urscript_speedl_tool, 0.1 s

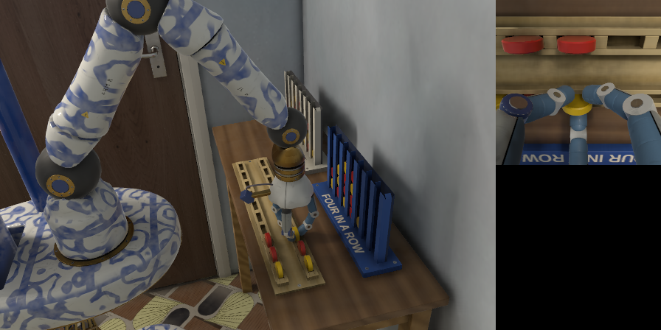R 39 634 703, 1 100 0, 32 0 95, 12, tips 0 -13 146, 12 6 146, -14 8 146. Base. Camera 1425, -5 54 84, 100 9 0

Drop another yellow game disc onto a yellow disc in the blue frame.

speedl(in_tool([-0.004, 0.004, -0.082, 0.00, 0.00, 0.00]), a=5)
rq_move(255)
set_thumb([0.000, 0.000, 0.000])
set_index([0.000, 0.000, 0.000])
set_middle([0.000, 0.000, 0.000])
set_base([0.000, 0.000, 0.00])
